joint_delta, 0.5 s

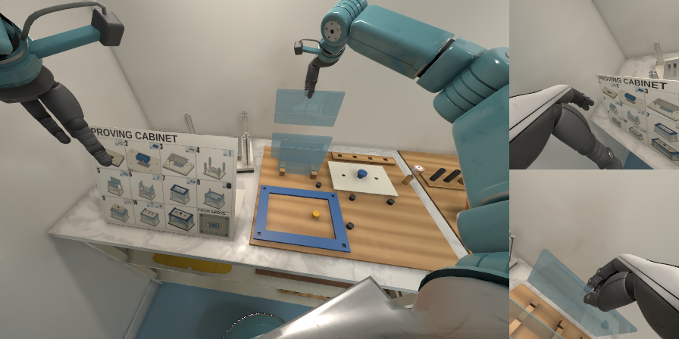R joints 115 53 -92 76 67 -80 53, 630 -421 278, 1 0 -100, 87 -50 1, 0, tips 15 41 124, 24 55 125, 6 55 125. L joints 150 27 -111 112 99 -93 110, 458 140 343, 0 0 -100, -82 -57 0, 96, tips 15 12 123, 21 -106 124, 4 -106 125. Torso joints 273. Base. Head -22 46. Camera 157 -30 509, 65 -26 -72, -37 -93 0

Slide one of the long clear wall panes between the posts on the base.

R523483515471508471475500t502515494i499493497m500493497 Lt500500500i500500500 B500500500
